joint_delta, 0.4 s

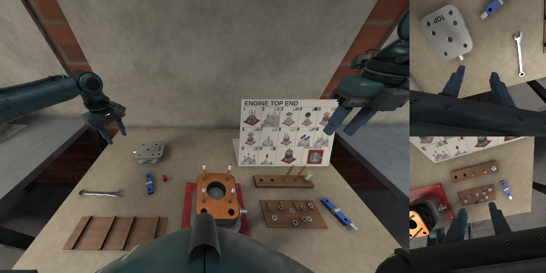R joints 125 70 -100 111 -70 107 -137, 377 -333 320, 0 0 -100, -1 -100 0, 41. L joints 96 55 -96 85 94 -90 88, 512 341 178, -1 0 -100, -85 52 1, 47. Torso joints 352. Base. Head 0 41. Camera 113 0 528, 75 0 -66, 0 -100 0

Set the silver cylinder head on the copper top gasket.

R502498501497502503500501 L461446475401497558785497 T498 B500500500
